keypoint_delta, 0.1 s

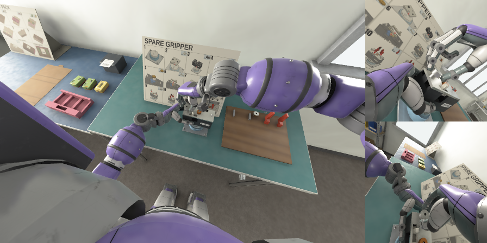R 18 414 301, 0 100 1, -75 -1 66, 26, tips 15 26 124, 24 67 125, 6 67 125, -10 40 65. L 48 482 292, 94 19 -29, -29 1 -96, 50, tips 15 -14 124, 21 -79 126, 3 -79 126, -12 -79 122. Base. Head 15 61. Camera 1402, 0 87 48, 100 0 0

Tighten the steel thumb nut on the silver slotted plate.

R500500500484500514517501484t500511500i500489500m500490500r500500501 L500502500504500513495501485t501464490i500521496m501511497r500506499 B500500500
